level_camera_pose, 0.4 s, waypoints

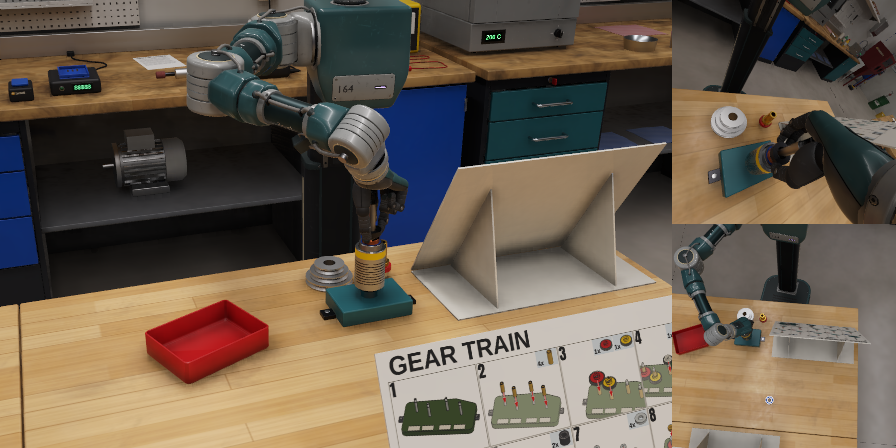R 67 568 1242, 1 100 -1, 38 0 93, 29, tips 15 25 124, 24 69 125, 6 68 125, -10 43 56, -22 41 51. Base. Camera 1583, 1 41 91, 100 -1 0
R517642560501600499538500593029t500500500i500500500m500500500r500500500l500500500 B500500500

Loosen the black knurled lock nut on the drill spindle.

R517642561500600499452501588015t500514497i499492498m500493498r500499500
